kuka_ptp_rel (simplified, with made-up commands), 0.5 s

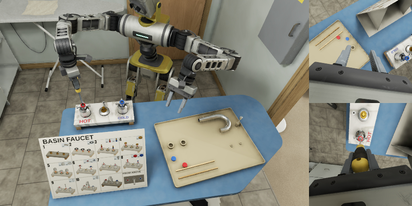R joints 110 22 -94 60 -75 102 -102, 545 -153 292, 0 0 -100, 63 78 0, 31. L joints 106 67 -82 102 -90 84 22, 498 319 297, 46 -11 -88, -24 -97 0, 50. Torso joints 432. Base. Camera 1108 427 1040, -61 -20 -76, -36 93 5

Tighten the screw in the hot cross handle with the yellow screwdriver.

R: PTP_REL {A1 -2.01, A2 0.00, A3 3.39, A4 0.18, A5 -2.73, A6 1.24, A7 -45.95}
R: GRIP(21.5)
